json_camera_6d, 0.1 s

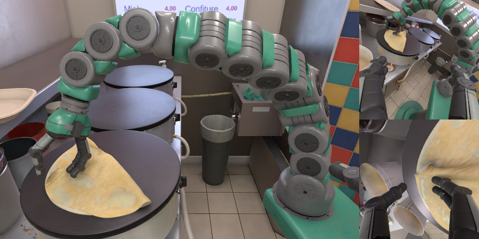R -282 116 550, -33 93 16, 66 11 75, 52, tips 0 -34 145, 12 34 148, -12 36 148. L 130 104 251, -42 -11 90, 76 -58 29, 126, tips 0 75 145, 12 -74 147, -12 -74 147. Camera 1466, 0 -88 -47
{"right": {"position": [-0.282, 0.116, 0.550], "rotation": [-0.678, -0.348, 0.647, 0.658, 0.105, 0.746], "gripper": 0.052, "thumb": [0.000, -0.034, 0.145], "index": [0.012, 0.034, 0.148], "middle": [-0.012, 0.036, 0.148]}, "left": {"position": [0.130, 0.104, 0.251], "rotation": [-0.486, -0.809, -0.332, 0.765, -0.577, 0.287], "gripper": 0.126, "thumb": [0.000, 0.075, 0.145], "index": [0.012, -0.074, 0.147], "middle": [-0.012, -0.074, 0.147]}}

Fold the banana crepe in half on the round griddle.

{"right": {"position": [-0.276, 0.094, 0.545], "rotation": [-0.703, -0.332, 0.629, 0.628, 0.125, 0.768], "gripper": 0.069, "thumb": [0.000, -0.043, 0.145], "index": [0.012, 0.042, 0.147], "middle": [-0.012, 0.044, 0.147]}, "left": {"position": [0.130, 0.104, 0.251], "rotation": [-0.486, -0.809, -0.332, 0.765, -0.577, 0.287], "gripper": 0.126, "thumb": [0.000, 0.075, 0.145], "index": [0.012, -0.074, 0.147], "middle": [-0.012, -0.074, 0.147]}}
